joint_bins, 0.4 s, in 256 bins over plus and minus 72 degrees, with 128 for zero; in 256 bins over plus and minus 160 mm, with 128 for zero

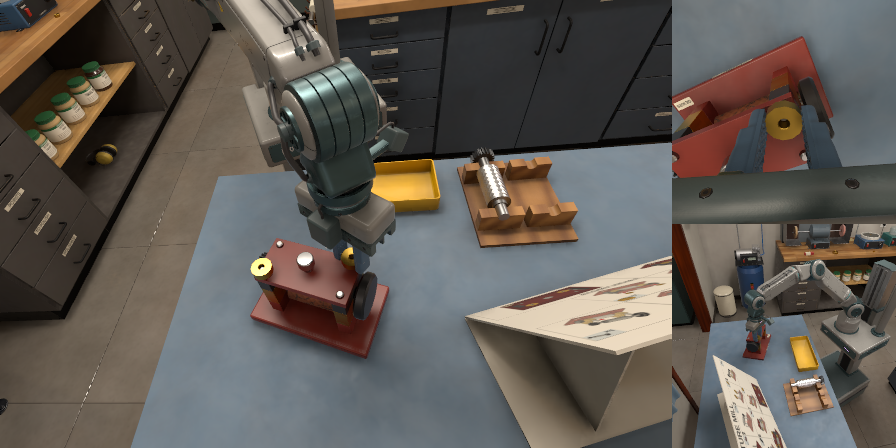R joints 25 44 37 65 -26 78 -111, 679 -59 139, 1 -1 -100, 86 51 0, 27. Torso joints 459. Camera 947 -119 548, -62 11 -77, 32 94 -12

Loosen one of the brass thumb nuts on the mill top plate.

131 131 136 127 123 130 88 50 128
